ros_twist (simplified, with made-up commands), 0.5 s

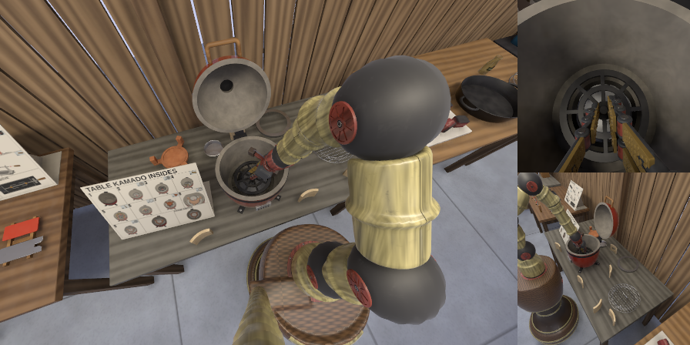R 427 188 146, 22 37 -90, 87 -49 0, 15. Base. Camera 39 189 935, 45 -3 -89, -6 -100 0

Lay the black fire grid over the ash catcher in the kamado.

twist: {linear: {x: -0.001, y: -0.001, z: -0.062}, angular: {x: 0.00, y: 0.00, z: 0.00}}
gripper: {position: 0.000}
cmd_vel: {linear: {x: 0.000, y: 0.000}, angular: {z: 0.000}}
